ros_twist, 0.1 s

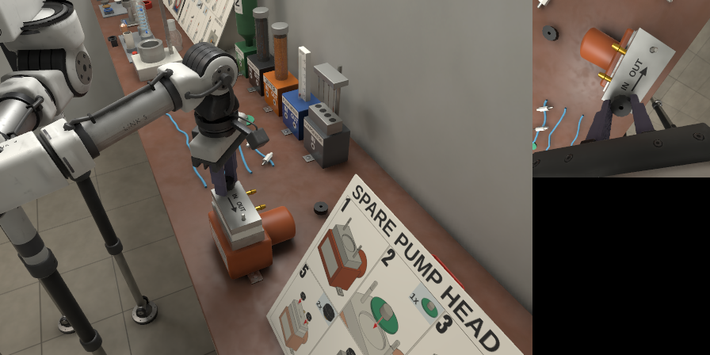R 542 -187 147, -1 0 -100, -48 -88 0, 28. Base. Camera 601 -773 662, 2 75 -66, 100 -7 -5

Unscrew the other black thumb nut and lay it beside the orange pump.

twist: {linear: {x: 0.008, y: 0.001, z: 0.001}, angular: {x: -0.01, y: -0.02, z: 1.52}}
gripper: {position: 0.043}
cmd_vel: {linear: {x: 0.000, y: 0.000}, angular: {z: 0.00}}
